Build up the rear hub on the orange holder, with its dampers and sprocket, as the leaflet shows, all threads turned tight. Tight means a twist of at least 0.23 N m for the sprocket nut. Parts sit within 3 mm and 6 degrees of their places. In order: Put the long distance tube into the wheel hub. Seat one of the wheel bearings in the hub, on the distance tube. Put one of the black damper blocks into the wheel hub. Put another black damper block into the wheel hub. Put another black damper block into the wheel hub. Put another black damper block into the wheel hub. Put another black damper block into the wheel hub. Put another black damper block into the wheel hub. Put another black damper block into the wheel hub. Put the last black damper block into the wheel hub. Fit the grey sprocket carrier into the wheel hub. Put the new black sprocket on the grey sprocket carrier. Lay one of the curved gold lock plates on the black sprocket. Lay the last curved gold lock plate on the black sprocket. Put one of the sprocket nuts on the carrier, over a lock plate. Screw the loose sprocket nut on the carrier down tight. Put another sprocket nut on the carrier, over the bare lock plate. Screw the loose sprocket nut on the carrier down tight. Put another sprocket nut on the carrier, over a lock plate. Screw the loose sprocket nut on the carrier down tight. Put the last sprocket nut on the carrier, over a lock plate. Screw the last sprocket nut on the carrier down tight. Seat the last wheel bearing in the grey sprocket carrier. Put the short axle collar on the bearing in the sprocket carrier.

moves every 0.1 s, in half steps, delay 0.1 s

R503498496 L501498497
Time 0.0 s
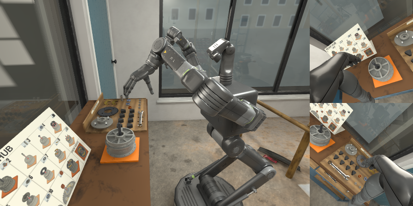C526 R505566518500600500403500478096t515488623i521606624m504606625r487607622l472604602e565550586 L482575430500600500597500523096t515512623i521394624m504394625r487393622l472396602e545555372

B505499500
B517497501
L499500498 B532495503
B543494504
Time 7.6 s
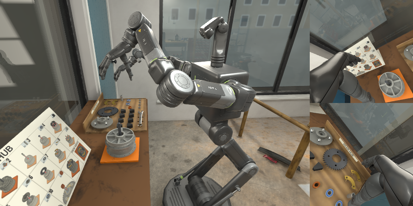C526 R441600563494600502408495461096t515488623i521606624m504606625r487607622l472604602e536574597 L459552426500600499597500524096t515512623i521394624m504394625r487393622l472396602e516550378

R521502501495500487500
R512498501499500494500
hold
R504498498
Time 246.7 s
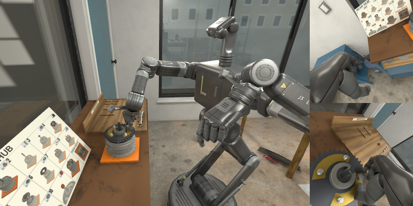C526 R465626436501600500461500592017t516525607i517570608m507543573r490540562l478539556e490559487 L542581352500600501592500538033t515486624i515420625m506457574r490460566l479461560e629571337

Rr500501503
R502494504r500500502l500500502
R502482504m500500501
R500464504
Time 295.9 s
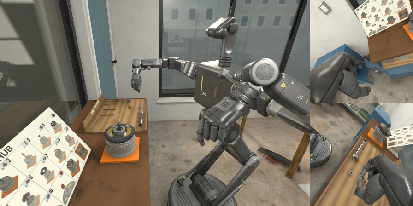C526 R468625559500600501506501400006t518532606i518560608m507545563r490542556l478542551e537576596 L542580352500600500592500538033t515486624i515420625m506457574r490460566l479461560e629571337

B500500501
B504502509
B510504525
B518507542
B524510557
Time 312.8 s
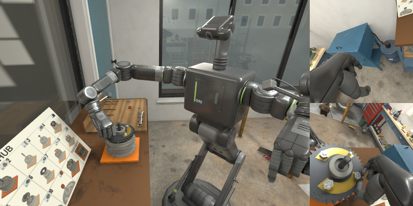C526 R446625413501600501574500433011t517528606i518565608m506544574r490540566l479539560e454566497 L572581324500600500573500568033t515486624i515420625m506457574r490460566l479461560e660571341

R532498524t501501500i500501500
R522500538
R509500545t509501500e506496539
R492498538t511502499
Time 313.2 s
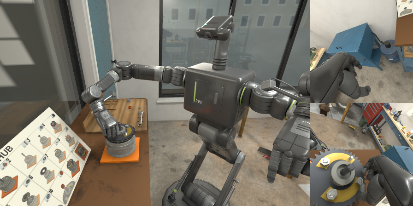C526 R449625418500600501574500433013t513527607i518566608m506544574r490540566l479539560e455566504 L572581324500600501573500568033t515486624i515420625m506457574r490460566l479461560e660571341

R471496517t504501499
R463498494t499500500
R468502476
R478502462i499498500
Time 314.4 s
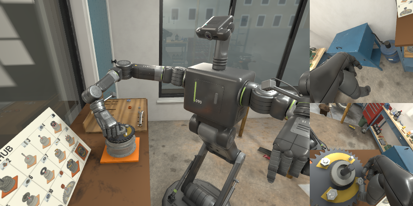C526 R449625418500600501574500433013t514527608i517565608m506544574r490540566l479539560e455565503 L572581324500600501573500568033t515486624i515420625m506457574r490460566l479461560e660571341

R469498518t503501499
R462500495t499500500
R469502478
R479500463
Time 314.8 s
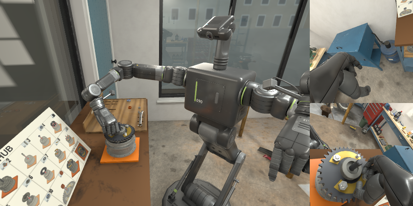C526 R446625420501600501575500433013t519529606i518569609m506544574r490540566l479539560e455566501 L573580324499600500573500568033t515486624i515420625m506457574r490460566l479461560e660571341

R496502462i500495498
R520500472
R534498487i500499500e501494502
R538498508e504490521
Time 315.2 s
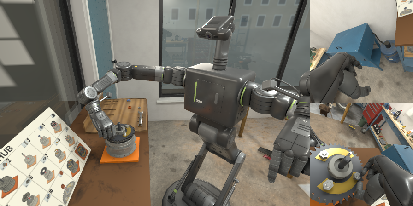C526 R446626413500600501574500433011t518528606i518565607m506544574r490540566l479539560e454566497 L572581324500600500573500568033t515486624i515420625m506457574r490460566l479461560e660571341

R532498524
R522500538
R510500546t509501499
R492500538t510502498
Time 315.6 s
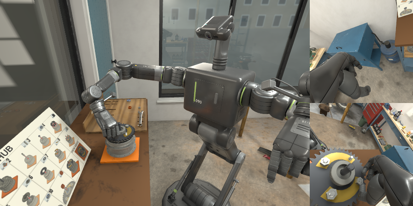C526 R449626418500600501574501433012t513527607i517565608m506544574r490540566l479539560e455565503 L572581324500600501573500568033t515486624i515420625m506457574r490460566l479461560e660571341

R471496517
R463500494t499500500
R468500476
R477500462
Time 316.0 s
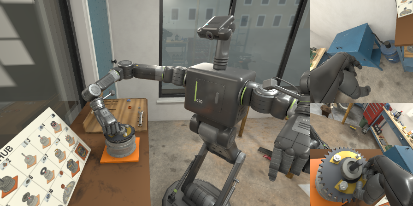C526 R446625421501600501575500434012t519529606i518567608m506544574r490540566l479539560e455566501 L573580325499600500573500568033t515486624i515420625m506457574r490460566l479461560e660571341

R494502461i500496498e495494464
R517502471i500497498e499494485
R534498487i500499499e502494504
R539498507e503494519
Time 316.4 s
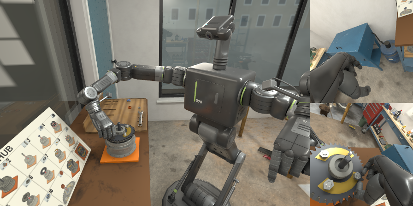C526 R446626413500600501574500433011t518528606i518565607m506544574r490540566l479539560e454566497 L572581324500600501573500568033t515486624i515420625m506457574r490460566l479461560e659571341

R532494524i500500501
R519498538
R509498545t507502499
R490498534t507503498
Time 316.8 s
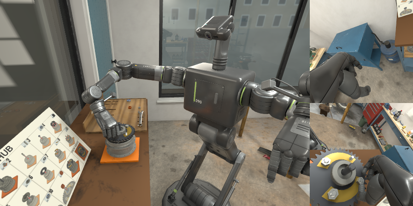C526 R449626418501600501574500433013t515527607i518565608m506544574r490540566l479539560e455565503 L572581324500600501573500568033t515486624i515420625m506457574r490460566l479461560e660571341

R471496517
R463500494t499500500
R466502477
R472500467
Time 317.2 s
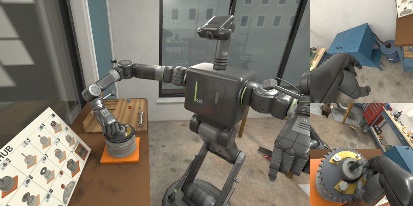C526 R446625420501600501575500434012t518529606i518568609m506544574r490540566l479539560e455566501 L573580324499600500573500568033t515486624i515420625m506457574r490460566l479461560e660571341

R485502470i500496498
R495500482i500497498
Ri500499499
hold
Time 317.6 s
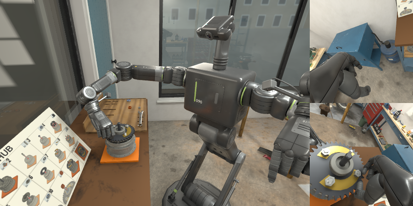C526 R443626415501600501574500433011t517529606i518565607m506544574r490540566l479539560e454566497 L572581324499600500573500568033t515486624i515420625m506457574r490460566l479461560e660571341

hold
R500498500
R512498496
R533498490e502494508
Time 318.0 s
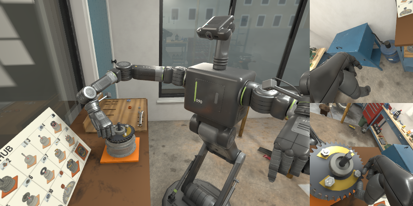C526 R443626415500600501574500433011t517529606i518565607m506544574r490540566l479539560e454566497 L573581324499600500573500568033t515486624i515420625m506457574r490460566l479461560e660571341

R546498497e503490514
R542500512e505492527
R529498530i500500501
R517502543t507502499
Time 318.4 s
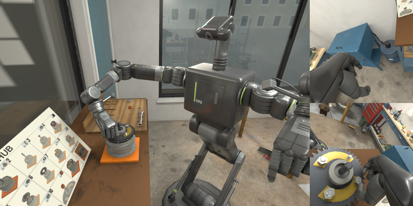C526 R449625415499600500574501433012t510527607i518565607m506544574r490540566l479539560e454565501 L572581324500600501573500568033t515486624i515420625m506457574r490460566l479461560e660570341

R501502542t511502498
R479498526t507502498
R464498505t501500500
R463500485t498500500
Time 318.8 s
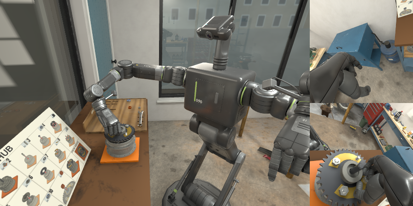C526 R448626421500600501574500433011t520529606i518565608m506544574r490540566l479539560e455566504 L573580324499600500573500568033t515486624i515420625m506457574r490460566l479461560e660571341

R473500469i500500499
R485500461
R506502468i500496498e497496477
R528500479e500490491 Le500502500
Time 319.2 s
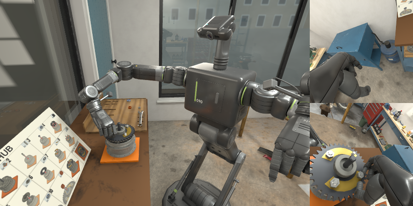C526 R444626415500600501574500433011t518529606i518566608m506544574r490540566l479539560e454566497 L573581324499600500573500568033t515486624i515420625m506457574r490460566l479461560e660571341

R538498496
R537494515
R525496532
R515498544
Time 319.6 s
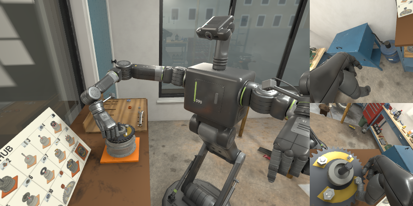C526 R449626415500600501574501433014t512526607i518565607m506544574r490540566l479539560e454565501 L572581324500600501573500568033t515486624i515420625m506457574r490460566l479461560e660571341

R501498538t507504499i500500501
R477496525
R464498505t501500500
R463500485t499499500
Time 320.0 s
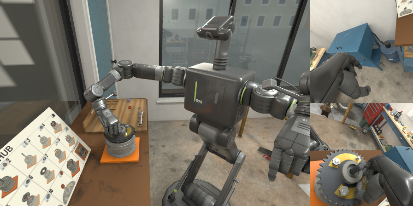C526 R447625421500600501574500433010t519529606i518565608m506544574r490540566l479539560e455566504 L573580324499600500573500568033t515486624i515420625m506457574r490460566l479461560e660571341

R473500469i500499499
R485500461e495496464
R508502467i500496498e497492472
R529498478
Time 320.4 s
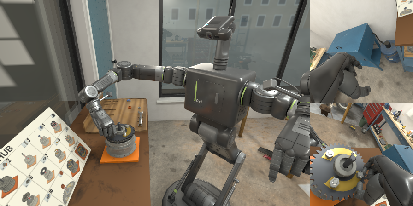C526 R444626415500600501574500433012t518528606i518566608m506544574r490540566l479539560e454566497 L573581324499600500573500568033t515486624i515420625m506457574r490460566l479461560e659571341

R538496496i500500501
R536498518i500501500
R526498534
R515500544t507502499
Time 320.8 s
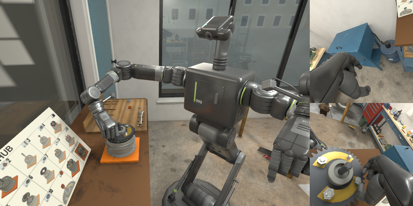C526 R449625415499600500574501433013t509527607i518566608m506544574r490540566l479539560e454565501 L572581324500600501573500568033t515486624i515420625m506457574r490460566l479461560e660571341

R503500541t511502498
R479498526t506503498
R465500506t501500500
R463502485t498500500i500499500e496498475
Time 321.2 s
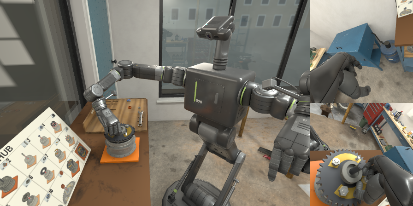C526 R447626421500600501574500433011t520529606i518566607m506544574r490540566l479539560e455566504 L573580324499600500573500568033t515486624i515420625m506457574r490460566l479461560e660571341

R473500469e494492461
R484498459t498500500
R507500465i500495499
R528500479i500498500
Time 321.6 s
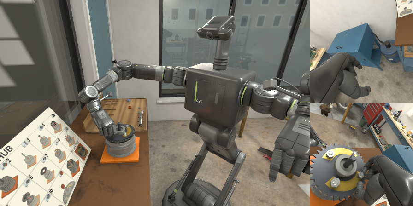C526 R444626415500600501574500433011t517529606i517566608m506544574r490540566l479539560e454565497 L573581324499600500573500568033t515486624i515420625m506457574r490460566l479461560e660571341

R538498499i500500501
R538496517i500501500
R527498531t503500500
R515500544t508501499
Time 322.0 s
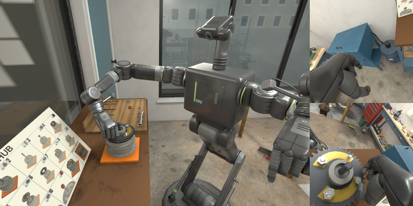C526 R449626414499600500574501433012t509528607i518565608m506544574r490540566l479539560e454565500 L572581324500600501573500568033t515486624i515420625m506457574r490460566l479461560e660571341

R502500544
R484498530t510502498
R465498506t501501500
R463500485e495498473
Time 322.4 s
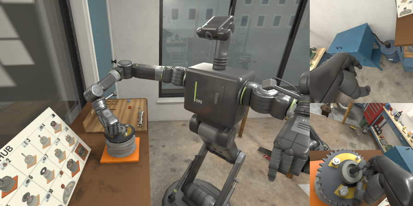C526 R448626422500600501574500433011t520529606i518566608m506544574r490540566l479539560e455566504 L573580325499600500573501568033t515486624i515420625m506457574r490460566l479461560e660571341

R470500471t497500500e495492462
R473498460
R474498457i498500501
hold
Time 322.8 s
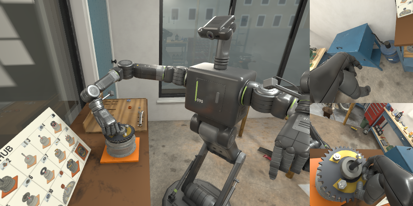C526 R446626419501600501575500434011t518529606i519566607m506544574r490540566l479539560e454565498 L574580325499600500573501568033t515486624i515420625m506457574r490460566l479461560e659571341

Ri498498500
R501498502500502500500i500499500
hold
R505494506498498501500t500497501i500503500
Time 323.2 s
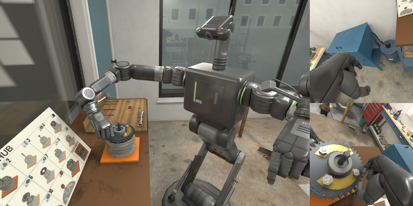C526 R442626414500600501574500433011t517529606i517565608m506544574r490540566l479539560e454565497 L572581323500600501573500568033t515486624i515420625m506457574r490460566l479461560e660570341

R508496503498492501500
R513496500498484501500t500498500
R517498507498486501500
R515498512498492501500
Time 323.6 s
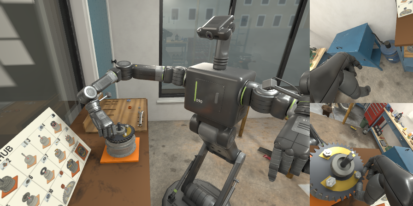C526 R445625415500600500579500438015t517526607i517568608m506544574r490540566l479539560e454565497 L573581324499600500573500568033t515486624i515420625m506457574r490460566l479461560e660570341

R509498513
R504496507500498500500
hold
hold
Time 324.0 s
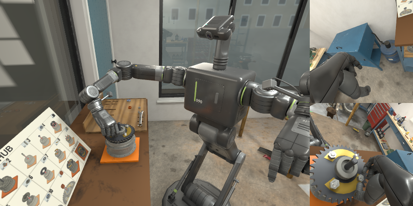C526 R446625417499600499580500440015t517526606i517568608m506544574r490540566l479539560e454566499 L573581324499600500573500568033t515486624i515420625m506457574r490460566l479461560e660570341

hold
R504502503t500505500i500495500
R506502504
R504502504i500495500
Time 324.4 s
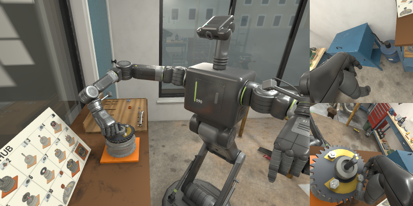C526 R447625417499600499580500440011t517529606i517566608m506544574r490540566l479539560e454566499 L573581324499600500573500568033t515486624i515420625m506457574r490460566l479461560e660570341

Rt500501500i501495500
R501502502t500497500i501495500
Ri501495500
Rt500500499i500499499
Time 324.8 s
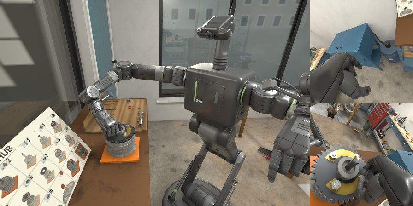C526 R447626417500600499580500440008t517529606i518560608m506544574r490540566l479539560e454566499 L573581324499600500573500568033t515486624i515420625m506457574r490460566l479461560e660570341

R500500500500502500500t501512495i501490494m500500499r500500498l500501499
R498500501500512500500t503523489i504481487m500500497r500500497l501500497
R498500501500520500500t504528484i506476481r500500497l501500497
R498500501500526500500m500500497r500500497l501500497
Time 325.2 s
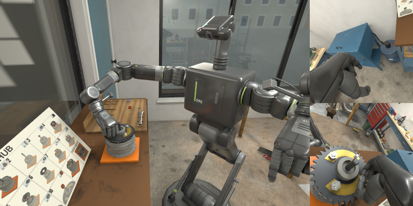C526 R447626417500600500577500436006t517531606i518559608m507544572r490540564l479539558e454566501 L573581324499600500573500568033t515486624i515420625m506457574r490460566l479461560e660570341

R498500501500528500500t504528482i506474479m500500497r500500497l501500497
R497500499500528500500t505528482m500500497r500500497
R497502499500526500500m500500497r500500497l500500498e505492522
R497502499500522500500
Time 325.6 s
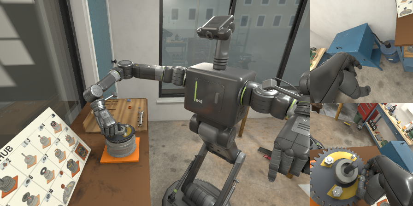C526 R447626418500600500564500424005t515532607i519560609m507544568r490540561l479539555e455565505 L573581324499600500573500568033t515486624i515420625m506457574r490460566l479461560e660571341

R497502499500516500500t506527481i506473478m500500497r500501497l500501498
R497502499500512500500
R496502497500510500500t507527481m500500497
R496502497500510500500m500501498r500501499l500501499
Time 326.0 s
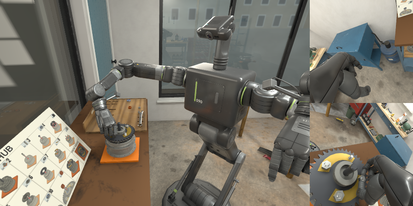C526 R447626418500600500557500418005t514533607i519560609m507544565r490541558l479540552e456565507 L573581324499600500573500568033t515486624i515420625m506457574r490460566l479461560e660571341

R496502497498510501500
R496502497499512503500
R496502497501512502500m500501499r499501499l500501499
R496502497500512500500
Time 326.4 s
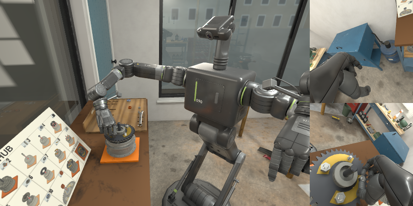C526 R447626418499600499552500414005t514533607i519560609m507545563r490541557l478541551e456565509 L573580324499600500573500568033t515486624i515420625m506457574r490460566l479461560e660571341

R496502497500510500500
R496502497500512500500
R496502496500512500500t509527480r500501499
R494502496500518500500
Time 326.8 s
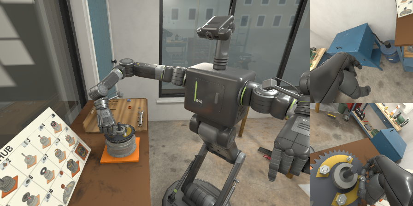C526 R447626418500600499546500411006t513533607i519560609m507546562r490542556l478542551e457564510 L573581324499600500573500568033t515486624i515420625m506457574r490460566l479461560e660571341

R494502496500524500500
R495502498501522502500
R495502498501516502500
R494502496500512500500e503492505
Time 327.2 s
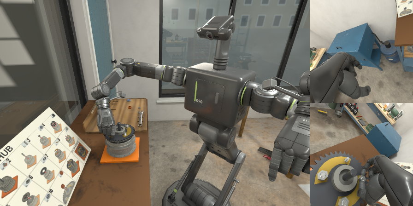C526 R447626418499600500535500406005t512533607i519560609m507546562r490543556l478542551e457564512 L573581324499600500573500568033t515486624i515420625m506457574r490460566l479461560e660571341

R494502496500512500500t511527480
R494502496500512500500
R494502496500512500500
hold
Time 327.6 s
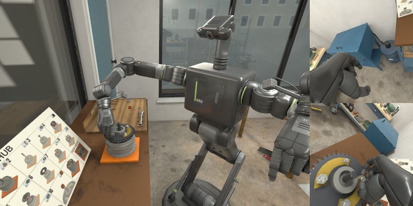C526 R447626418500600500529500404005t512533607i519560609m507546562r490543556l478542551e458563513 L573580324499600500573500568033t515486624i515420625m506457574r490460566l479461560e660570341

hold
R497500499500500500500
Rt512528479i506473479
hold
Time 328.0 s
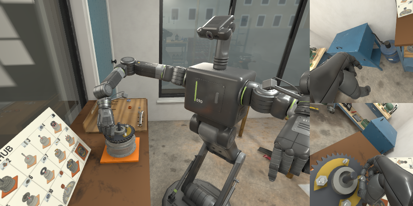C526 R447626418500600499529500404005t512533607i519560609m507546562r490543556l478542551e458563513 L573581324499600500573500568033t515486624i515420625m506457574r490460566l479461560e660570341

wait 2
Rt511524485i504477484
Rt505510495i501490495
Rt500499500i500501500
hold
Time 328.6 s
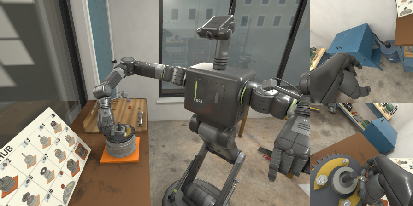C526 R447626418500600499529499404006t512533607i519560609m507546562r490543556l478542551e458563513 L573581324499600500573500568033t515486624i515420625m506457574r490460566l479461560e660570341

Rt500498500i500502500
Rt500497500i500503500
Rt500494500i499506500m500500501r500500501l500500501
Rt502493499i498508499m500499505r500499504l500498504
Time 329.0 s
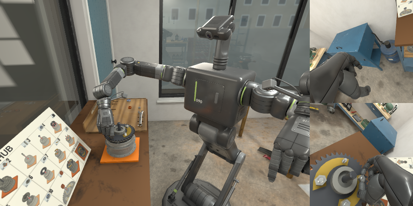C526 R447626418500600500528500404010t512529607i519563609m507546563r490543556l478542551e458563513 L573581324499600500573500568033t515486624i515420625m506457574r490460566l479461560e660570341

Rt504497499i499505498m500499506r500497505l500499503
Ri499502499m500500506r500498506l501498505
R500498500t503501500m500500506r500500504l500500503
Rm500499505r500500504l500500503
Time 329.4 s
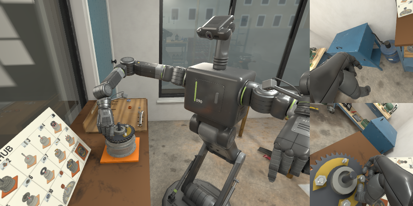C526 R447626418500600500528500404017t516525606i517569608m507545569r490540562l478540556e458563513 L573581324499600500573500568033t515486624i515420625m506457574r490460566l479461560e660570341

Ri500499500r500500502l500500502
Rm500499502r500500502
R500496500r500500502l501500501
R500486500l501500501
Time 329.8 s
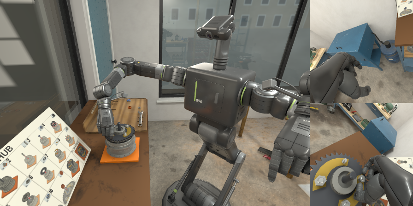C526 R447626418500600500528500404016t517525607i517568608m507543574r490540565l478540558e458563513 L573581324499600500573500568033t515486624i515420625m506457574r490460566l479461560e660570341

R501470502
R503442505l500499501
R505416513
R514416542500498500500
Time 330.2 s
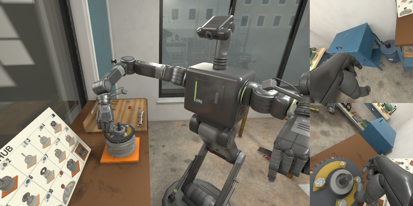C526 R447615419500600500528500404016t517525607i517568608m507543574r490540566l478539559e459560515 L573581324499600500573500568033t515486624i515420625m506457574r490460566l479461560e660570341

R526434574500496500500
R536466603502490499500e541516591
R540486616502484499500e549528594
R540504623501478497500e557540595
